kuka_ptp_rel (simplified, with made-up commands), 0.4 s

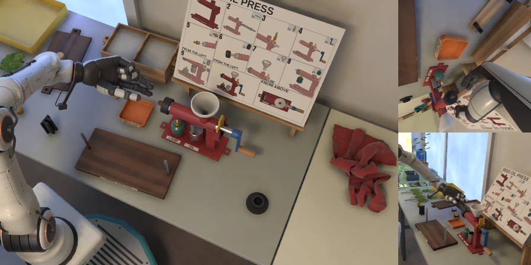R joints -38 16 116 -101 84 -18, 579 60 173, 24 -97 0, 76 19 -62, 64, tips 22 25 176, 33 110 178, 9 110 178, -14 57 93, -30 56 84. Torso joints 439. Base. Camera 127 -540 1307, 36 29 -89, 62 -78 0

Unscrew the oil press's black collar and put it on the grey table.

PTP_REL {A1 4.17, A2 0.32, A3 7.11, A4 -14.47, A5 -0.17, A6 22.83}
GRIP(65.7)
SET_thumb({thumb_x 0.0, thumb_y -5.8, thumb_z 0.0})
SET_index({index_x 1.0, index_y 2.6, index_z 0.0})
SET_middle({middle_x 1.0, middle_y 1.6, middle_z 0.0})
SET_ring({ring_x 0.1, ring_y 0.1, ring_z 1.7})
SET_little({little_x 0.3, little_y 0.0, little_z 1.6})
